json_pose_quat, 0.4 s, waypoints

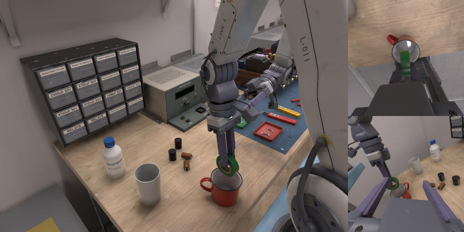R 600 -120 1007, 10 96 -26, 82 -23 -52, 80. L 524 23 951, -21 2 -98, -9 -100 0, 18. Camera 311 405 1359, 62 -57 -53, -70 -72 -5
{"right": {"position": [0.600, -0.120, 1.007], "rotation": [0.518, -0.715, -0.343, -0.320], "gripper": 0.080}, "left": {"position": [0.524, 0.023, 0.951], "rotation": [0.003, -0.994, 0.043, 0.104], "gripper": 0.018}}

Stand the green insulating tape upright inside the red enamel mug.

{"right": {"rotation": [0.517, -0.716, -0.344, -0.320]}, "left": {"position": [0.525, 0.023, 0.914], "rotation": [0.007, -0.993, 0.043, 0.106], "gripper": 0.000}}
